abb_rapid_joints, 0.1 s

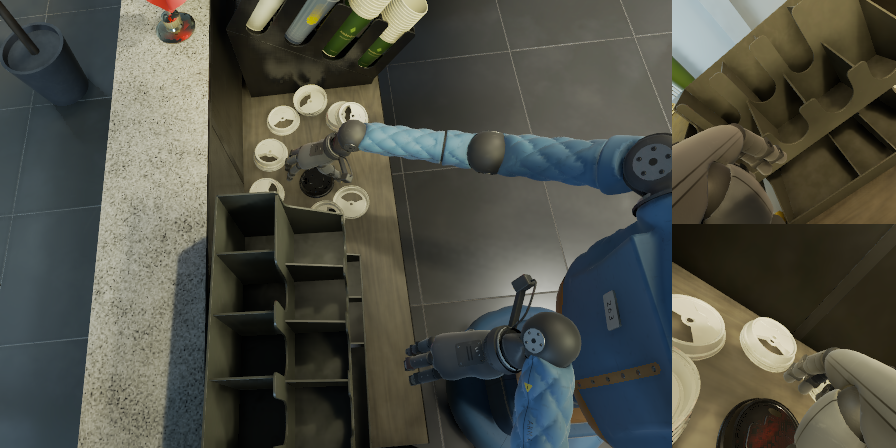R joints 49 31 -10 41 31 -50 -5, 653 -521 34, 2 -1 -100, 97 -23 2, 96, tips 17 -19 119, 30 111 120, 6 113 122, -19 113 118. L joints 91 13 -67 115 58 -115 87, 432 2 349, 0 0 -100, -100 0 0, 96, tips 17 13 122, 29 -106 123, 6 -107 125, -18 -107 121. Torso joints 439. Camera 562 108 1230, 4 -38 -93, -99 8 -7
T_ROB_R: MoveAbsJ [49.1,30.8,-10.1,40.8,31.1,-50.4,-4.6], vmax, fine, tool0;
T_ROB_R: g_MoveTo 96.0;
T_ROB_R: Set_thumb [16.6,-18.7,118.7];
T_ROB_R: Set_index [29.7,111.5,120.4];
T_ROB_R: Set_middle [5.6,112.7,121.9];
T_ROB_R: Set_ring [-18.6,112.7,117.8];
T_ROB_L: MoveAbsJ [90.7,12.9,-67.1,115.0,57.9,-114.6,87.2], vmax, fine, tool0;
T_ROB_L: g_MoveTo 96.0;
T_ROB_L: Set_thumb [16.8,12.6,122.0];
T_ROB_L: Set_index [29.1,-106.0,123.5];
T_ROB_L: Set_middle [5.6,-106.9,124.6];
T_ROB_L: Set_ring [-18.0,-107.0,121.0];
Set_torso [438.5];

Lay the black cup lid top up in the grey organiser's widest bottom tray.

T_ROB_R: MoveAbsJ [49.9,29.8,-10.2,36.4,31.5,-46.9,-6.5], vmax, fine, tool0;
T_ROB_R: Set_thumb [16.9,-18.2,119.3];
T_ROB_R: Set_index [29.3,111.5,120.3];
T_ROB_R: Set_ring [-18.9,113.1,117.5];
